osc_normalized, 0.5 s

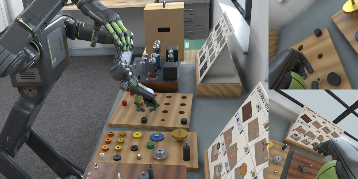R 422 -339 452, 0 0 -100, 97 -26 0, 96, tips 15 -12 123, 21 106 124, 4 106 125, -13 107 122, -28 104 102. L 483 -43 49, 1 -1 -100, -99 -13 -1, 8, tips 17 -30 107, 18 -64 108, 6 -44 74, -10 -40 66, -21 -39 59. Base. Camera 650 -1253 735, -16 89 -42, 99 14 -7

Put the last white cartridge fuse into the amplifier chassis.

[0.000, 0.000, 0.000, 0.000, 0.000, 0.000, -1.00, 0.000, 0.000, 0.000, 0.000, 0.000, 0.000, 0.000, 0.000, 0.000, 0.000, 0.000, 0.000, 0.000, 0.000, 0.000, 0.001, -0.003, -0.164, 0.003, 0.006, -0.009, 0.83, 0.000, 0.000, 0.000, 0.000, 0.000, 0.000, 0.000, 0.000, 0.000, 0.000, 0.000, 0.000, 0.000, 0.000, 0.000, 0.000, 0.000, 0.000]
